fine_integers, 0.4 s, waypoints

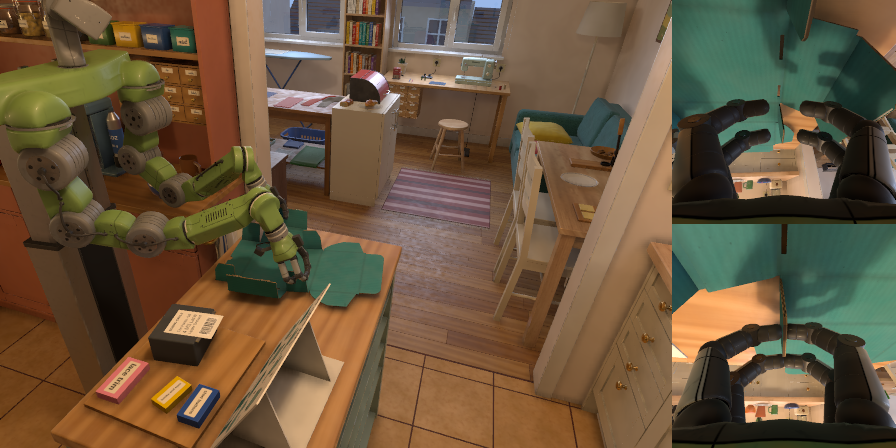R 646 -67 54, 42 3 -90, -6 100 0, 0, tips 19 -8 129, 18 6 131, -18 5 130, -18 -6 129. L 520 150 88, 42 9 -90, -7 100 7, 29, tips 18 23 131, 18 -22 130, -18 -22 130, -18 23 131. Base. Camera 883 -1008 808, -13 85 -51, 98 17 3
64626,-6743,5417,-834,27010,197,0,1903,-762,12862,1842,618,13104,-1842,451,12970,-1842,-557,12938,51979,14982,8826,-777,27025,1143,2928,1815,2278,13079,1842,-2249,13044,-1842,-2239,13049,-1842,2283,13092,0,0,0

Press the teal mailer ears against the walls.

59040,-6910,5034,-240,26936,67,0,1872,678,11889,1842,-1830,11143,-1842,-1802,11232,-1842,1662,11297,51838,14974,8879,-778,27023,1146,2917,1793,2304,13102,1842,-2223,13032,-1842,-2298,13099,-1842,2288,13101,-1,14,1
